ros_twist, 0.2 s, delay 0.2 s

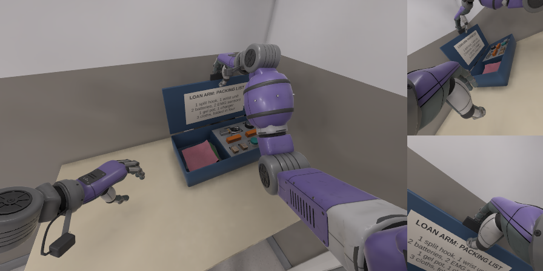R 702 -288 1082, 50 3 -87, 87 4 50, 30, tips 15 24 124, 21 69 125, 4 69 125, -13 70 121. L 450 79 922, 23 -25 -94, -63 70 -34, 50, tips 15 -14 124, 21 -79 125, 4 -79 125, -13 -79 122. Base. Head -20 41. Camera 169 -29 1310, 70 -26 -66, -34 -94 0

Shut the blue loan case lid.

right_twist: {linear: {x: -0.024, y: 0.000, z: -0.001}, angular: {x: 0.01, y: -0.03, z: 0.00}}
right_gripper: {position: 0.030}
right_thumb: {thumb_x: 0.000, thumb_y: 0.000, thumb_z: 0.000}
right_index: {index_x: 0.000, index_y: 0.000, index_z: 0.000}
right_middle: {middle_x: 0.000, middle_y: 0.000, middle_z: 0.000}
right_ring: {ring_x: 0.000, ring_y: 0.000, ring_z: 0.000}
left_twist: {linear: {x: 0.000, y: 0.000, z: 0.000}, angular: {x: 0.00, y: 0.00, z: 0.00}}
left_gripper: {position: 0.050}
left_thumb: {thumb_x: 0.000, thumb_y: 0.000, thumb_z: 0.000}
left_index: {index_x: 0.000, index_y: 0.000, index_z: 0.000}
left_middle: {middle_x: 0.000, middle_y: 0.000, middle_z: 0.000}
left_ring: {ring_x: 0.000, ring_y: 0.000, ring_z: 0.000}
cmd_vel: {linear: {x: 0.000, y: 0.000}, angular: {z: 0.00}}
head: {pan: 0.00, tilt: 0.00}
